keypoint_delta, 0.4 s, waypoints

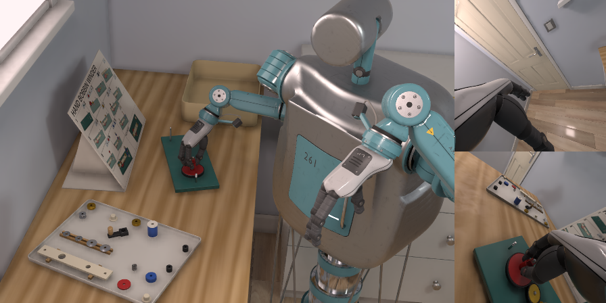R -50 1138 1651, -2 100 -2, -78 -3 -62, 8, tips 14 35 124, 24 58 125, 5 59 125. L 215 684 839, 0 100 0, 76 0 65, 96, tips 15 12 123, 21 -106 124, 4 -106 125. Base. Camera 1188, 3 55 83, 100 -5 0

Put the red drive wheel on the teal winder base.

R500500500504499503497499498t500499500i500502500m500502500 L500500500 B500500500
